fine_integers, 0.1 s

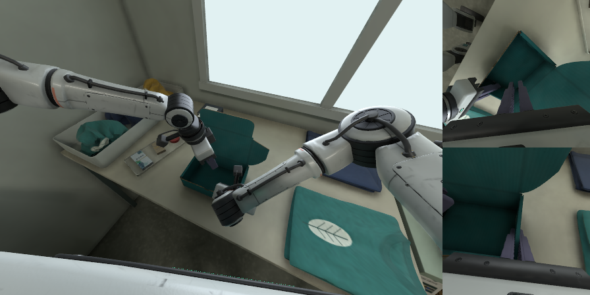R 412 -35 27, 56 -16 -81, -28 -96 0, 9. L 455 76 134, 15 -23 -96, 86 51 1, 12. Base. Head 7 49. Camera 147 9 578, 66 8 -75, 12 -99 0
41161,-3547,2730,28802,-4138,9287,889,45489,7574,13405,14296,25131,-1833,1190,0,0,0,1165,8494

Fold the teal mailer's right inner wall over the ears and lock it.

41156,-3576,2549,28834,-4118,9201,632,44717,2646,13145,18717,22392,-2344,791,-3,8,3,1171,8473
